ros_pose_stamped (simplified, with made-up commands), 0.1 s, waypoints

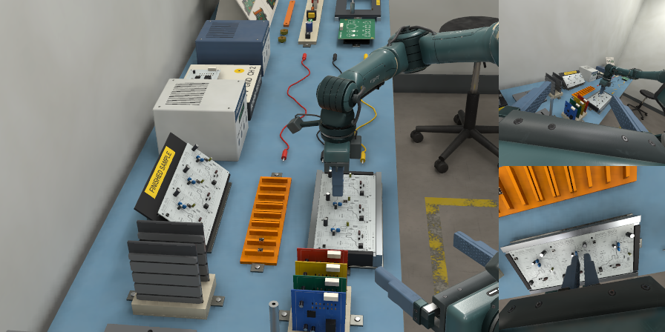R 416 -187 70, -2 0 -100, -7 -100 0, 10. L 335 329 320, 55 -83 -7, -83 -55 0, 110. Base. Camera 467 989 881, 9 -84 -54, -100 -7 -5
right_pose: {position: {x: 0.4160, y: -0.1874, z: 0.0699}, orientation: {x: -0.999, y: 0.036, z: 0.008, w: 0.000}}
right_gripper: {position: 0.0096}
left_pose: {position: {x: 0.3346, y: 0.3294, z: 0.3205}, orientation: {x: 0.644, y: -0.347, z: 0.601, w: 0.322}}
left_gripper: {position: 0.1100}
base: {forward: 0.0000, left: 0.0000, turn_left: 0.000}

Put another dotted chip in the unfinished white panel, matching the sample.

right_pose: {position: {x: 0.4800, y: -0.1322, z: 0.0781}, orientation: {x: -0.999, y: 0.040, z: 0.012, w: 0.002}}
right_gripper: {position: 0.0098}
left_pose: {position: {x: 0.3348, y: 0.3295, z: 0.3203}, orientation: {x: 0.644, y: -0.347, z: 0.601, w: 0.323}}
base: {forward: 0.0005, left: 0.0002, turn_left: 0.000}
